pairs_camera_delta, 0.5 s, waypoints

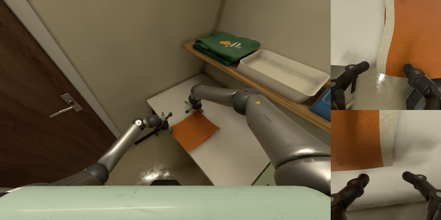R 256 -17 942, 30 23 92, -66 -65 38, 53, tips 0 -36 145, 23 103 129, 0 34 146, -23 103 129. L 24 112 847, 41 21 89, 57 71 -42, 53, tips 0 36 145, 23 -103 129, 0 -34 147, -23 -102 130. Base. Head 0 53. Camera 1544, 0 -60 -80

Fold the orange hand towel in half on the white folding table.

R: position x=-4 y=-36 z=-47 rotation rx=-0.1 ry=+0.1 rz=+0.0 grip=-1 thumb thumb_x=+0 thumb_y=+0 thumb_z=+0 index index_x=+0 index_y=+0 index_z=+0 middle middle_x=+0 middle_y=+0 middle_z=+0 | L: position x=-6 y=-36 z=-47 rotation rx=+0.0 ry=+0.0 rz=+0.1 grip=+1 thumb thumb_x=+0 thumb_y=+0 thumb_z=+0 index index_x=+0 index_y=+0 index_z=+0 middle middle_x=+0 middle_y=+0 middle_z=+0 ring ring_x=+0 ring_y=-2 ring_z=-1 | base forward=+0 left=+0 turn_left=+0.0 | head pan=-0.1 tilt=+0.0
